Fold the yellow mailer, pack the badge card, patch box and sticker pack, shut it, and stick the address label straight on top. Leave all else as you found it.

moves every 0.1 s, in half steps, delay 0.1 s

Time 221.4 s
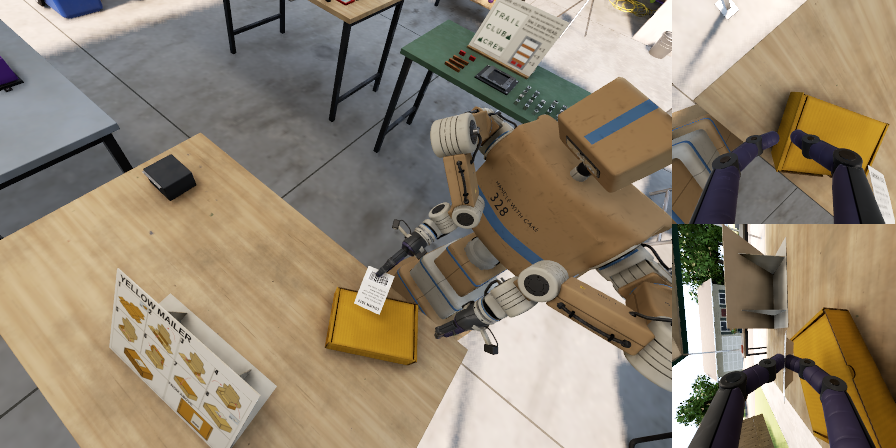C558 R560694329429541443529591530000t500495646i500506646e589617387 L601702291476596487407473475015t500517646i500485645e655615268

R508510482498490504500e482522508 L466486498514438514500e488498518
R508510484498490504500e478524512 L464486496514436514500e488492520
R506510484498490506500e480522510 L464486498516438514500e488498518
R508512484498490508500e486522506 L466486498516438514500
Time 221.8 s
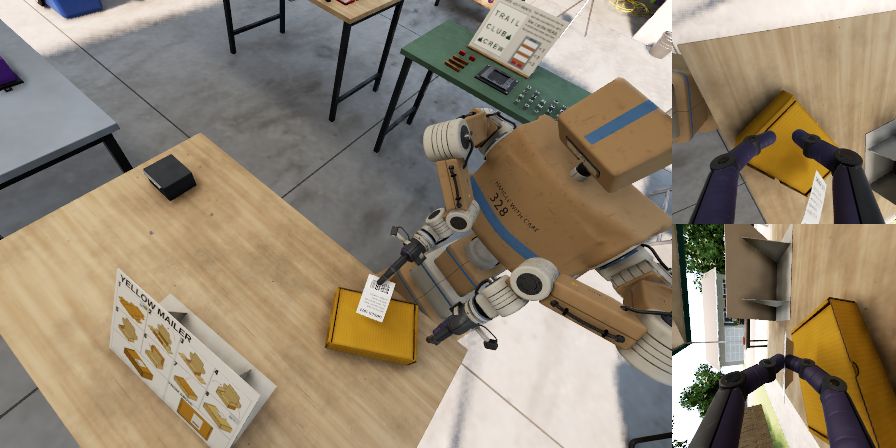C558 R561696324432538438523592531000t500495646i500506646e587622388 L593699290473595485431470434018t500517646i500483646e653614271

R510512482498490506500e488518506 L468488498516438514500
R510510482498490506500e494510504 L466486496518436514500
R508510482498490506500e498506500 L464486498518436514500e484502522
R510510482498490506500e502504496 L464488498518436514500e484500524
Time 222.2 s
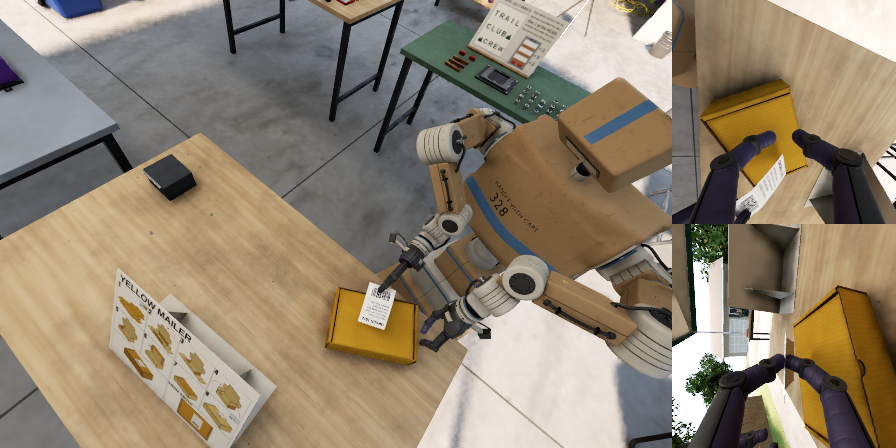C558 R562699320434534433517593531000t500495646i500506646e585626388 L586697289471594485470476408018t500518646i500483646e650616273

R510508484498490506500e506500492 L464486498518438514500
R510510484498490508500e516498484 L466486496518438514500
R508510482498490508500e518498482 L466486496518438516500
R508510482498490506500e518498480 L466486498518438516500e484506526
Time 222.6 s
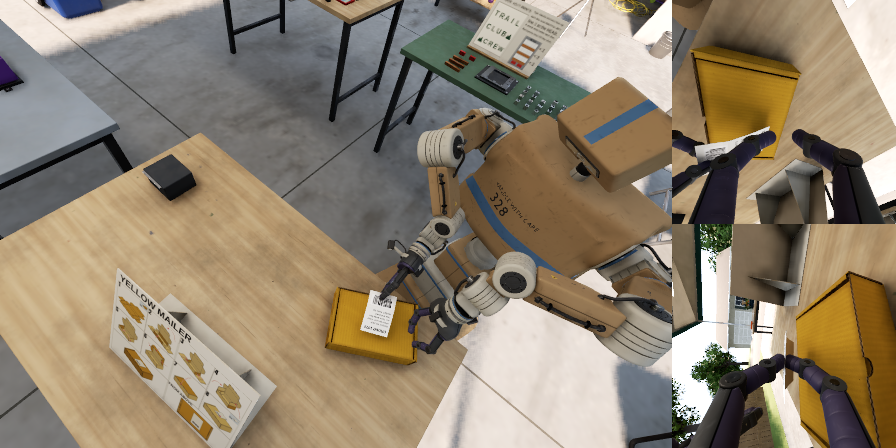C558 R563702316437530428510595531000t500495645i500506646e586627387 L578695288470594483516488402018t500518646i500483646e647617278

R508510482500490506500e520500480 L468488498518442514500e484504526
R508504490500494504500 L480490500512462510500
hold
hold
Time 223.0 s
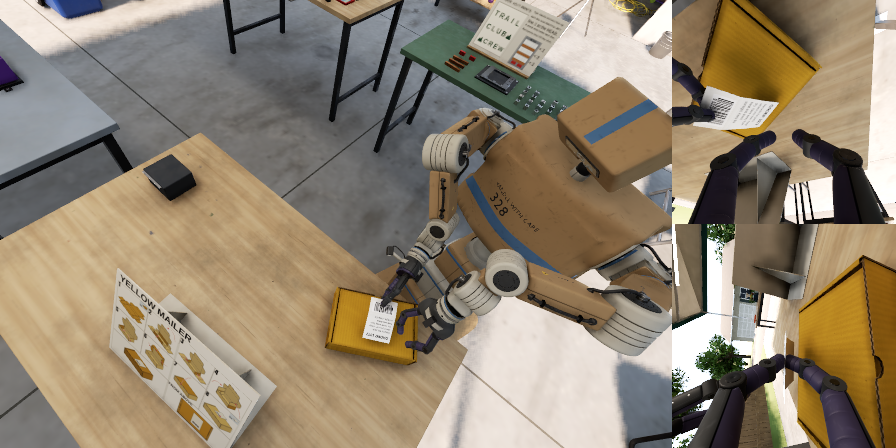C558 R564704312440527425505595531000t500495646i500506646e588628384 L572693288468593482548500412018t500518646i500483646e644618282

hold
R498522500500498500500e498516498 L502514510496514508500t500502500i500498500
R494542500500498498500e472542518 L502532520494526516500
R496538504506498498500e464542526 L504540524496530518500
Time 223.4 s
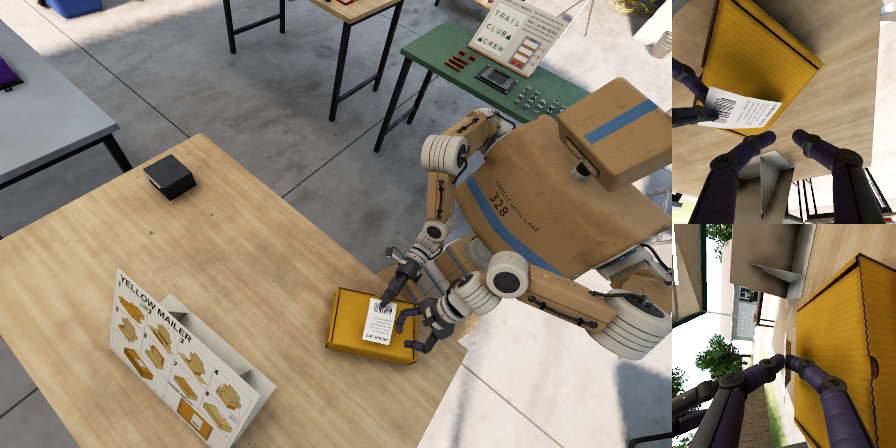C558 R563707312440528425505595531000t500495645i500506646e588629384 L572696289463591483543500409019t500518646i500483646e645618280

R500522508510500498500e472526526 L504540524496532520500
R504514508512498498500e482512520 L506540524496532520500
R504514506514498496500 L506540524496532520500
R504514506514500496500 L504538526496532518500
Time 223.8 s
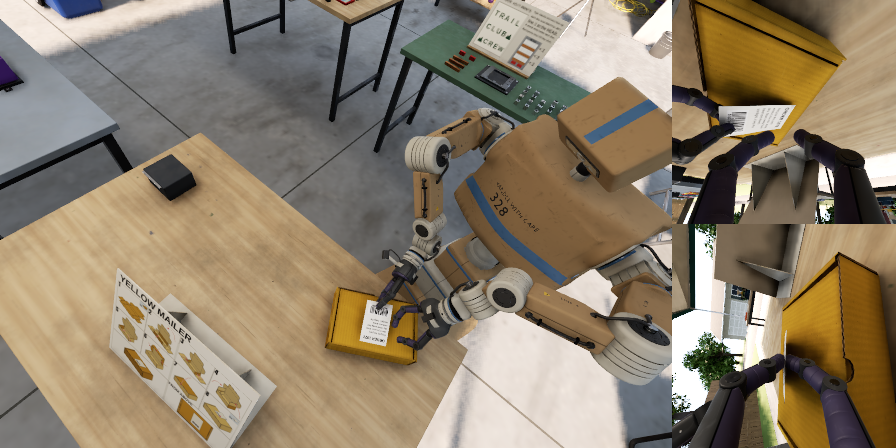C558 R563713313441534427506592538000t500495645i500506646e581636389 L572705294448585490521501402021t500519646i500481646e648623271

R502514506514500498500e484520518 L502536522496530518500
R502508504518500498500e480524524 L496526516498518512500
R500502500520500496500 L492516508
R500498498522500496500 L490510506
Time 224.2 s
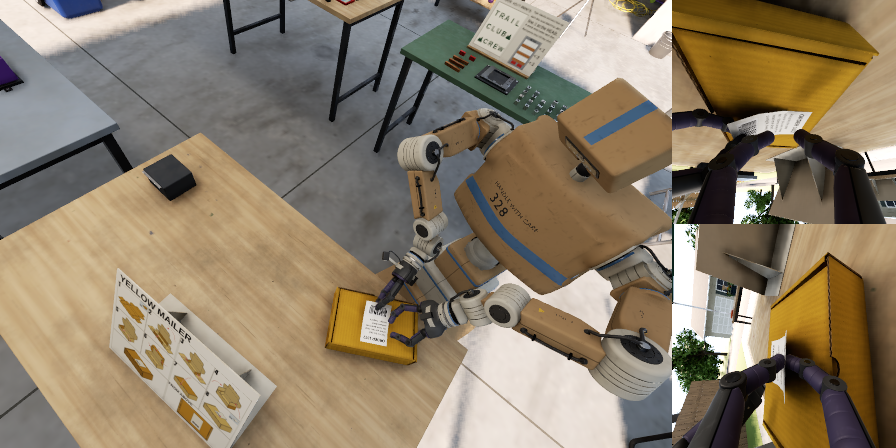C558 R563716314442544431508587549000t500495645i500506646e578639393 L571711298439579497504500400021t500519646i500481646e650630266

R500496496522500496500 L488510504
R502496496522502496500 L488510504
R502498496522502496500 L488510504
R502498496524500496500 L490510504
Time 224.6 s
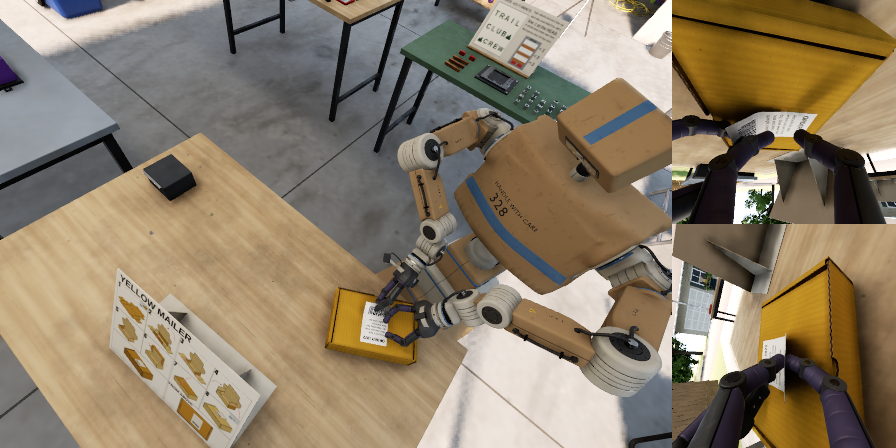C558 R563716313443556439510578562000t500495645i500506646e578640393 L568714298439579498504500400021t500519646i500481646e648632267

R502498496522500496500 L490510504
L494514504
R502496502506500498500 L500520502
L502520502
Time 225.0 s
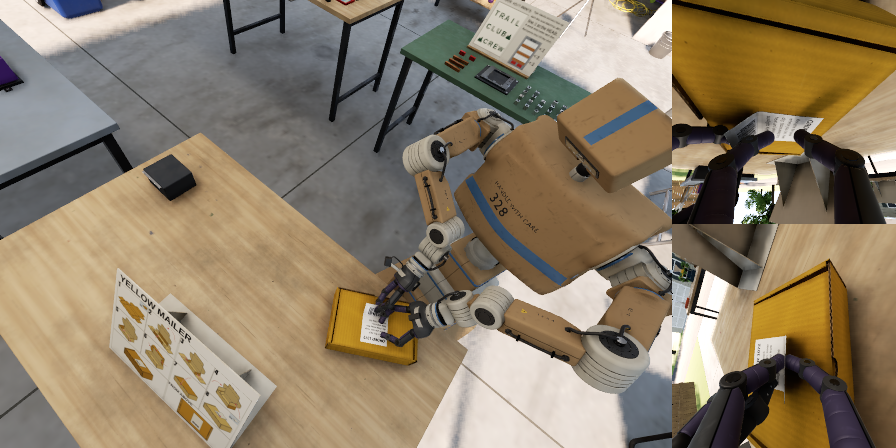C558 R563717312444564447512570571000t500495645i500506646e581638390 L566718298439579498504500400021t500519646i500481646e647635269

R500496502 L502518500
L502514502
L502514504500502498500
L502514504500502498500t500502501
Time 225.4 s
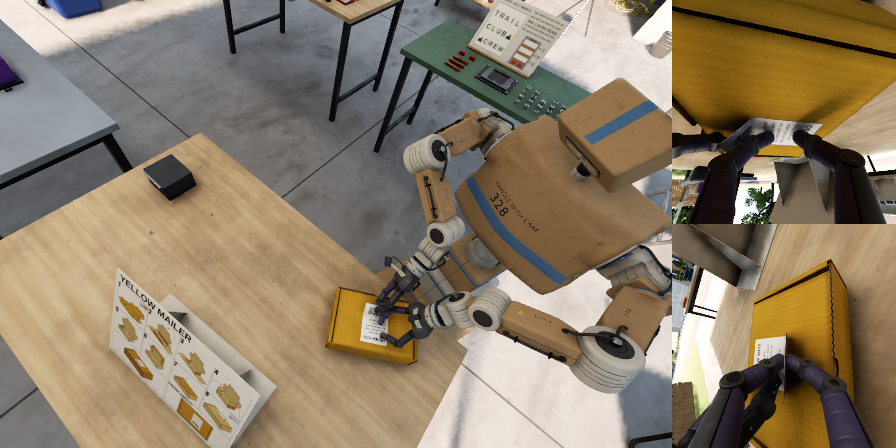C558 R563717312445564447512569571000t500495645i500507646e581638390 L566719298438578497505500400020t500518645i500481646e646637269

Lt500502502
Lt500503502
Li500499501
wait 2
R498496500
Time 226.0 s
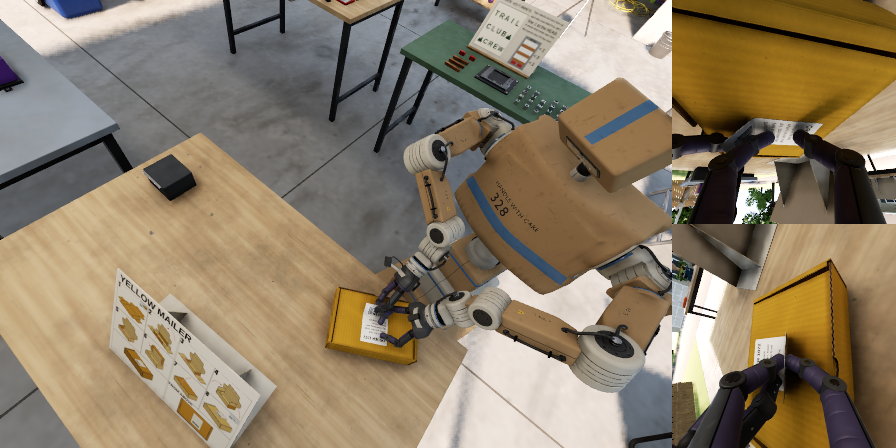C558 R563717312445564447512569571000t500495645i500507646e581638390 L566719298438578496504499400020t500518645i500482646e646637269

Lt500504502i500498501
hold
Lt500504503
hold
Rt500507496i500492497 Lt500505503
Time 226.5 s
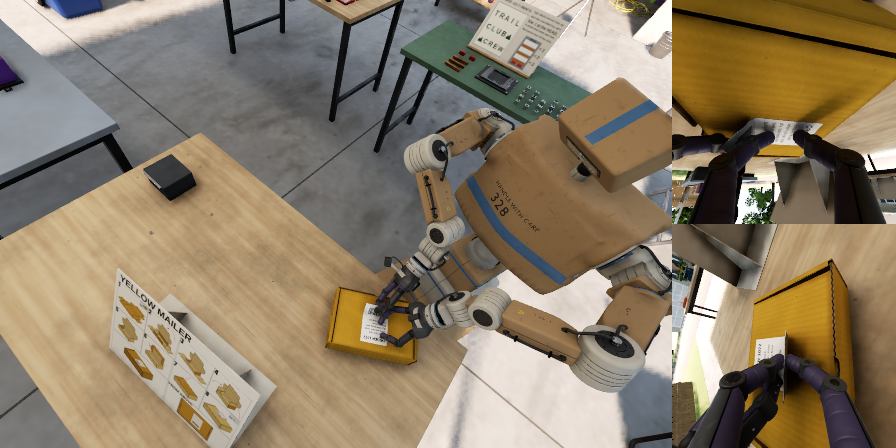C558 R563716312445564447512569571000t500495645i500507646e581638390 L566719298438578496504499400020t500518646i500482647e646637269

Rt500500499i500499500 Li500498501
Rt500498500i500502500
Rt500496500i500504500 Lt500506502
Rt500492500i500509500
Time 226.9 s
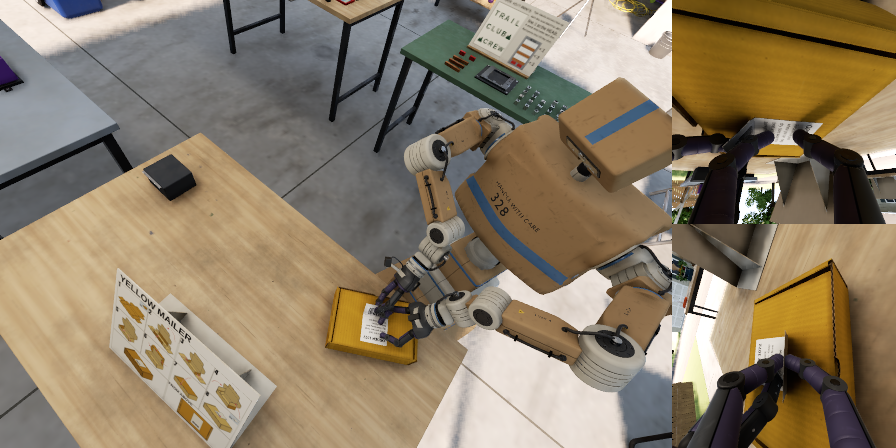C558 R563716312445564447512569571000t500493646i500507646e581638390 L566719298438578496504499400020t500518646i500481647e646637269

Rt500492500i500510500 Li500498500
Ri500510501 Lt500506502
Ri500508501 Lt500506502
L502514502
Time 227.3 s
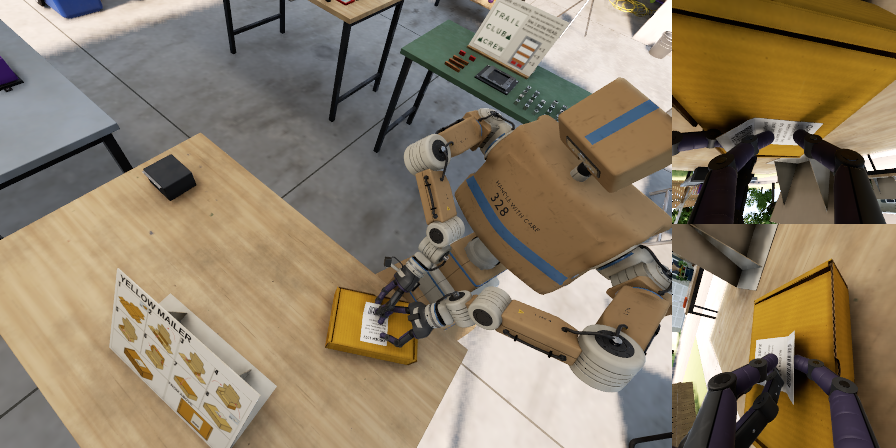C558 R563716312445564447512569571015t500485646i500517646e581638390 L566719298438578496504499400021t500519646i500481647e646637269

Ri500503501 Lt500507503
hold
Ri500500501
R500496500i500499501
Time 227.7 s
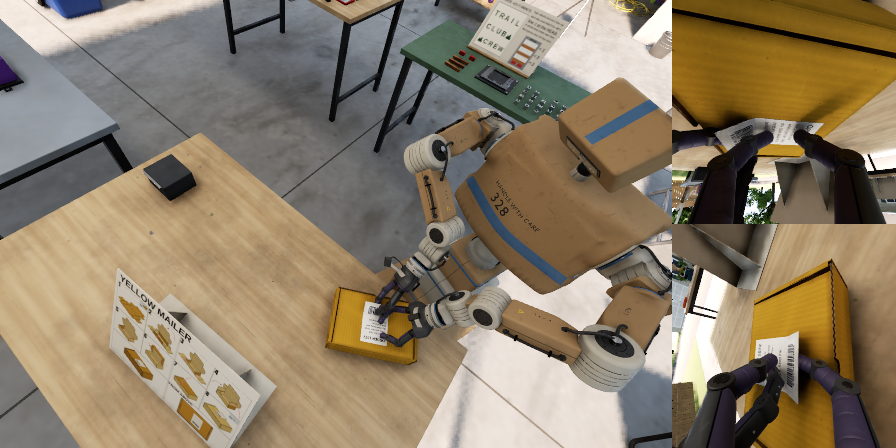C558 R563716312445564447512569571019t500485646i500520647e581638390 L566719298438578496504499400023t500519646i500480647e646637269

Ri500498501 Li500501500
R500494498
Ri500498500
R500496498
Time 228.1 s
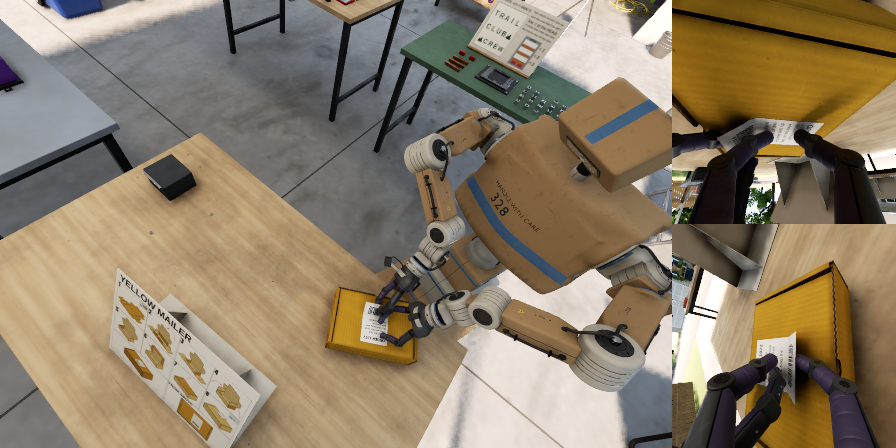C558 R563716312445564447512569571016t500485646i500518647e581638390 L566719299438578496504499400022t500519646i500480647e646637269

Ri500499500 Lt500507502
Ri500499500
hold
hold
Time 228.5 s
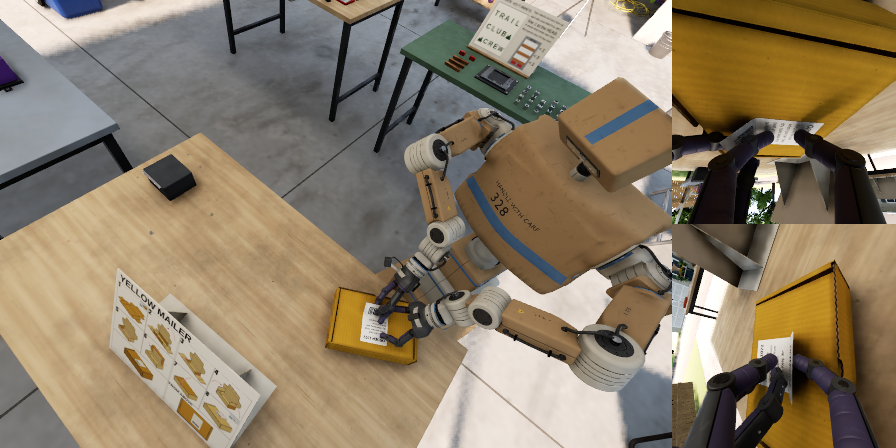C558 R562716312445564447512569571015t500485646i500516647e581638389 L566719299438578496504499400022t500520646i500481647e646637269

hold
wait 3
R504498506
R504496512
R504492514502500500500 Lt500506503
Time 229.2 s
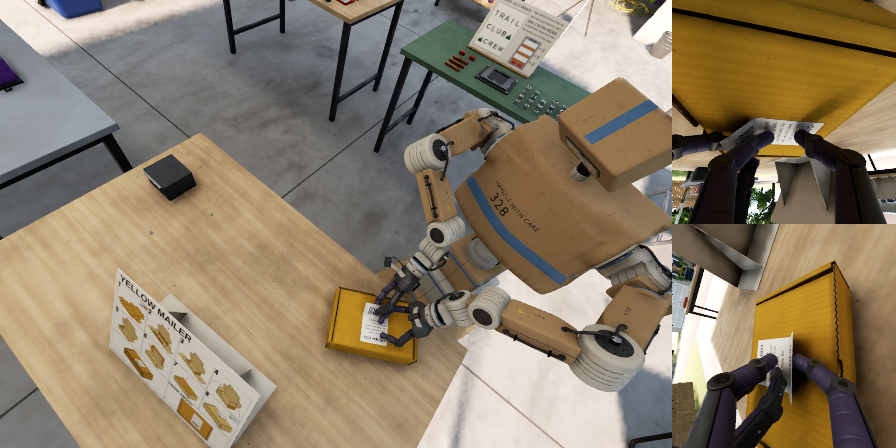C558 R563716312445564447512569571015t500485646i500516647e581638390 L566719299438578497504499400022t500520646i500481647e646637269

R504490516
R504490520504502500500i500498498
R504490520i500497498
R502488518504500502500i500497497
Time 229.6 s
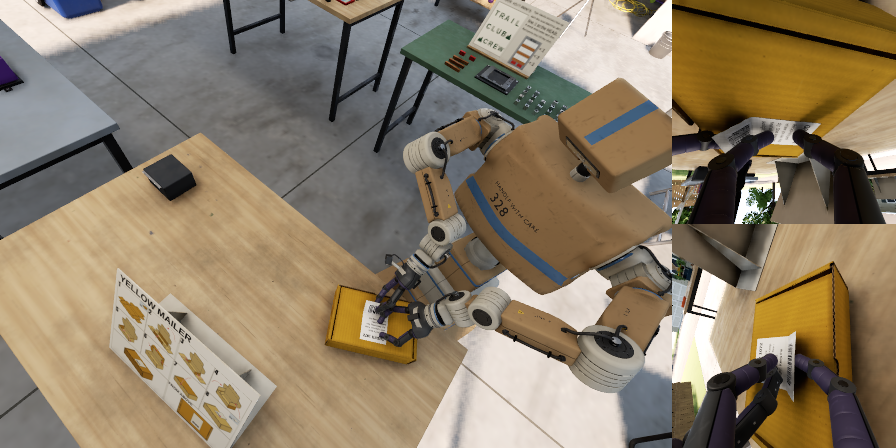C558 R563715314445565448513568572017t500485646i500518648e580637390 L566719299437578497504499400020t500518646i500481647e646637269

R502488518
R502494510502500500500i500499500
Lt500509502
hold
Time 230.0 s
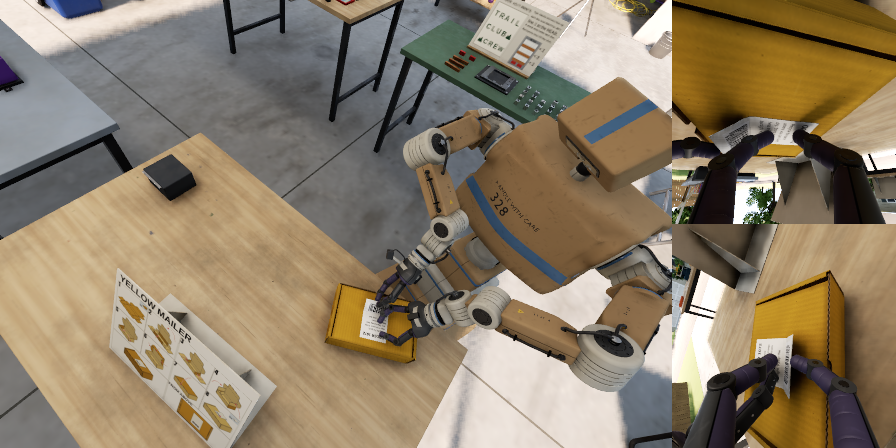C558 R564714317445566449512567573014t500485646i500515646e580635391 L566719299437578497504499400021t500518646i500481647e646637269

hold
R494492516496492492500 L504512498
R486486532492484482500 L504508498
R480480542488480478500 L504506498
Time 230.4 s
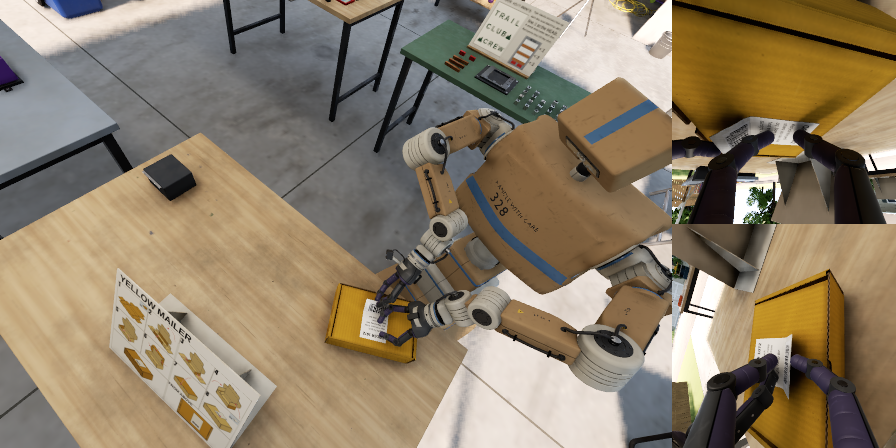C558 R563714318447567448512567573014t500485646i500515647e578635394 L566719299437578497504499400021t500519645i500481646e646637269

R482480540488480478500 L504502500
R484480538488480478500 L504500498e498494504
R484480536486478478500 L502498498e498496504
R482480538486478478500 L502494498
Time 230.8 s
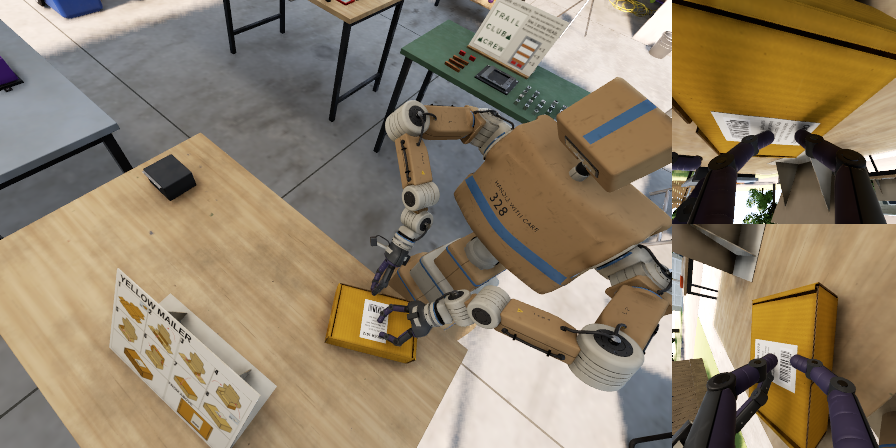C558 R559711325465569437514571570014t500485646i500515647e569632416 L566719299438578497504499400023t500521646i500481647e646636270

R478482536488480480500 L502492502t500504501
R462484522492486486500 L500480508500504500500t500501501
R442488505498494494500 L498470518500510500500t500495499
R432492495502498498500 L496478532t500494498
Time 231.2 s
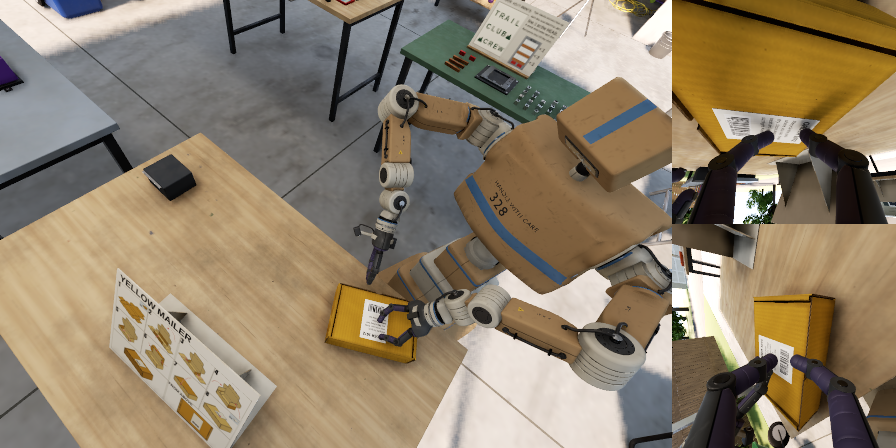C558 R554707332483567428515574566014t500485646i500515647e566634432 L565717300438579498503499400029t500526648i500481647e646635270

R430492493 L494492544t500494498
R430492495502500500500 L496508544t500497499
R430492495502502500500 L500516536
R432492493504502500500 L504518520
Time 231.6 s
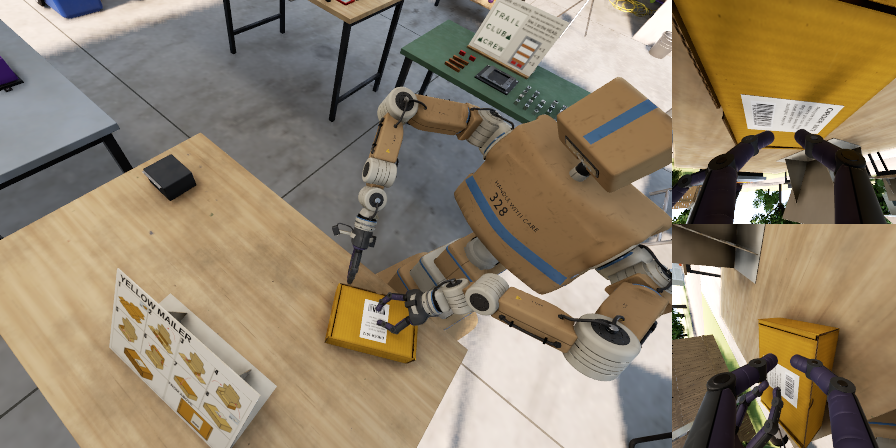C558 R539706330485568429515573567014t500485646i500515647e566635430 L564715308439579500499499400022t500520646i500481647e643634274

R432492493 L504516508
R430490493504500500500 L504514502
R436492495 L504510502
R460492496 L504506502
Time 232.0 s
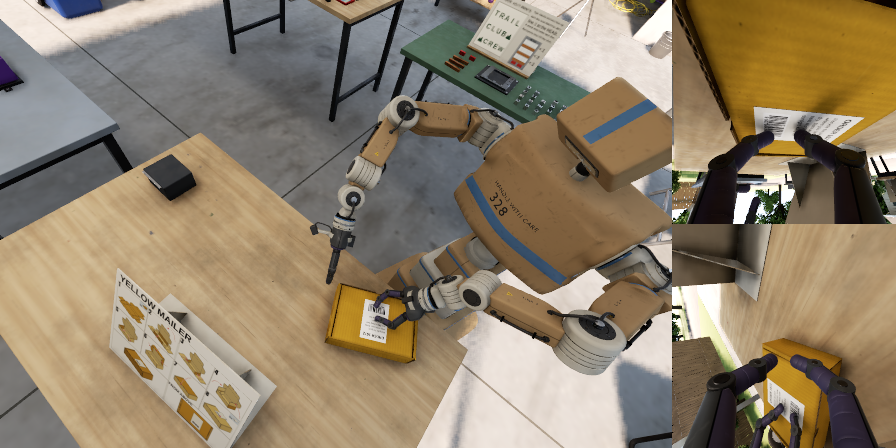C558 R524705329485570431515571569014t500485646i500515647e566637423 L563719310438579500500499400022t500519646i500481647e642637276

L504506502502502500500
hold
hold
hold
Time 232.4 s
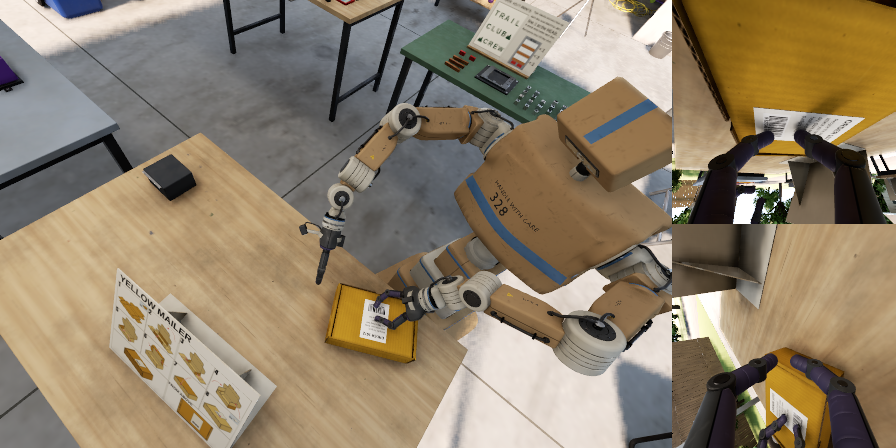C558 R518705329485571431515571569014t500485646i500515647e567639418 L564719310438578500499499400022t500520646i500481647e642637276

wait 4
L504508502498500498500
L504508502494500500500t500500501
L504510502492502500500
L504510502494502500500
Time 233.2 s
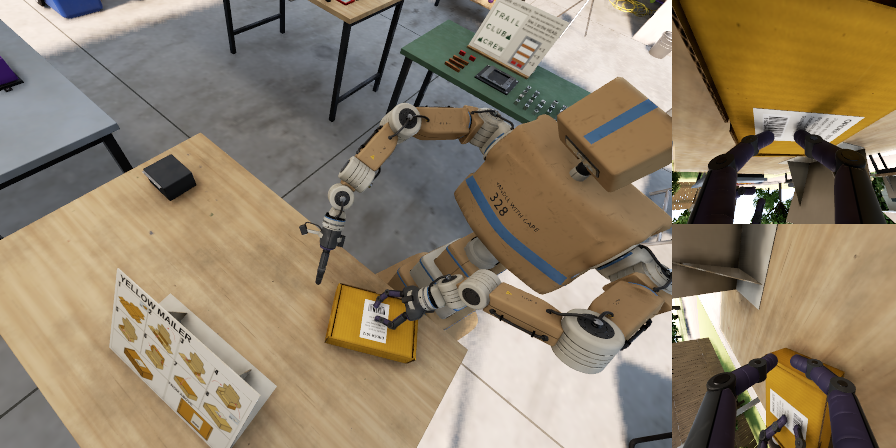C558 R518705329485571431515571569014t500485646i500515647e567639419 L563719310437578498499497400022t500520646i500481646e641637277

L504510500496500500500e494502512
R504498500
Li500498501
hold
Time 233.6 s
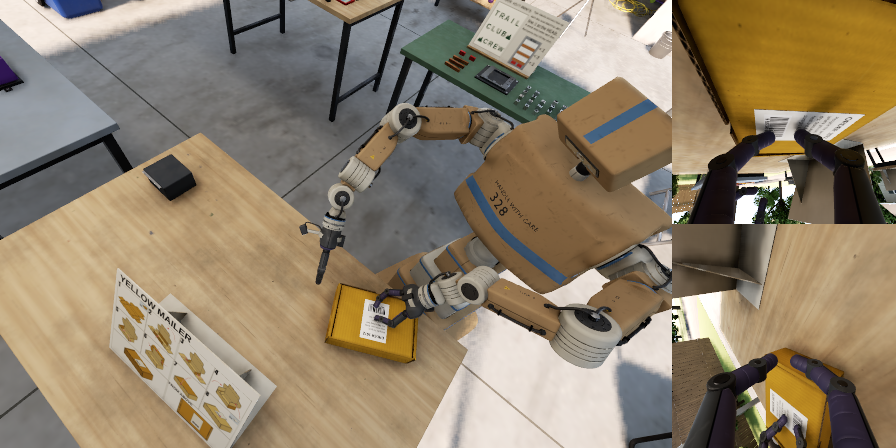C558 R518705329485571431515571569014t500485646i500515647e567639418 L563719311436577496499494400021t500520647i500482646e640636279

Rt500493500i500507500 L508502498t500506500i500491502
Rt500482500i500518500 L522466502506500496500t500516499i500481501
L538426504512500494500t500518499i500478501
L554410497512492490500t500510499i500487500
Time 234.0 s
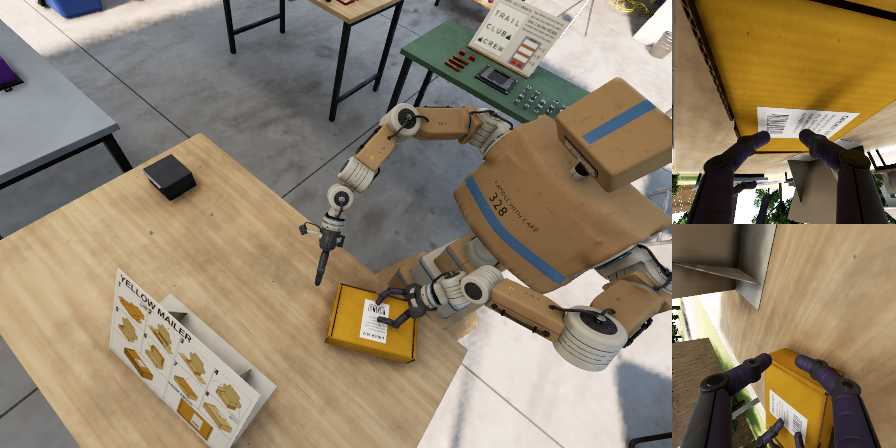C558 R518705329485571431515571569034t500474646i500524647e567639419 L566715311438578498499496400041t500529646i500472647e641635278

Rt500496500 L568420485508484482500t500501500i500498500e528432486
L572430479504480478500i500503500
L572434477502480476500
L574434475500478476500
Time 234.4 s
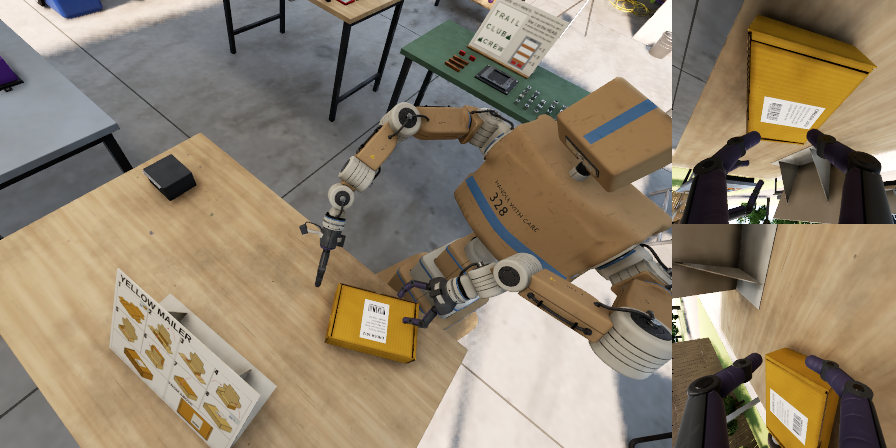C558 R518705329485571431515571569049t500467646i500533647e567638419 L579700308447585496510501400052t500534646i500465647e648621273

L568440477500480478500
L546460486500486486500
L520482494
hold
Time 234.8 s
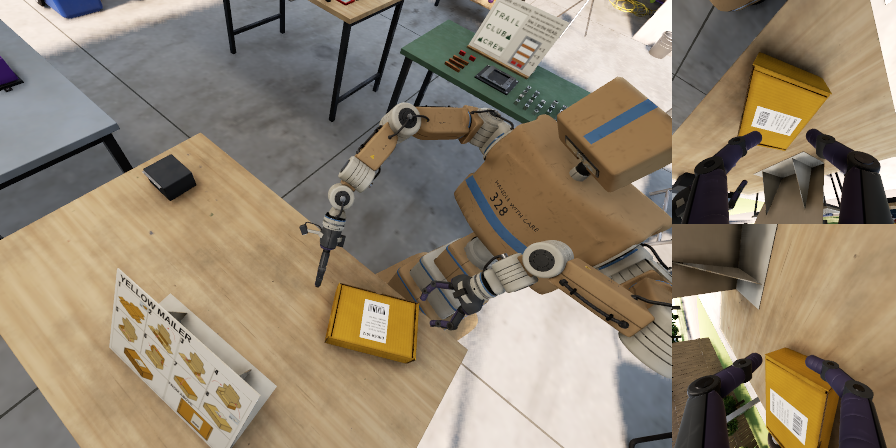C558 R518705329485571431515571569050t500467646i500533647e567638419 L590691304458590491521500402051t500534646i500466647e653612272

hold
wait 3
R504496502 L504498500
hold
R504496500
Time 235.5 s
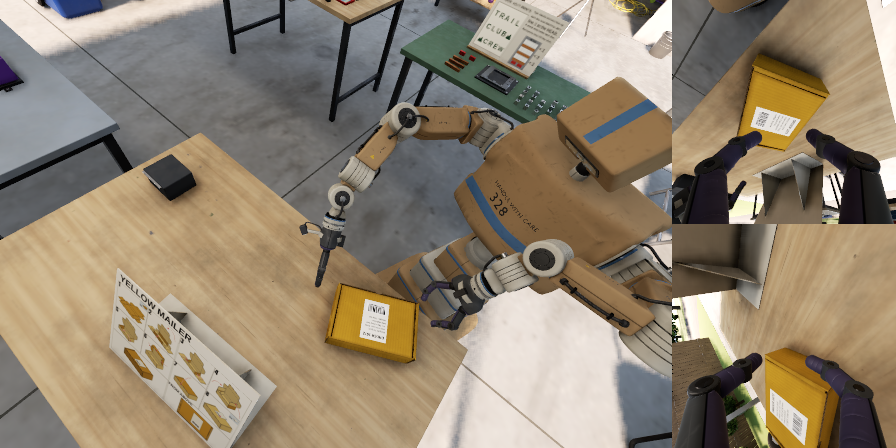C558 R518705329485571431515571569050t500467646i500533647e567638419 L590691304458591491521500402051t500534646i500466647e653611273

R504496500 L504496500
hold
hold
hold
hold
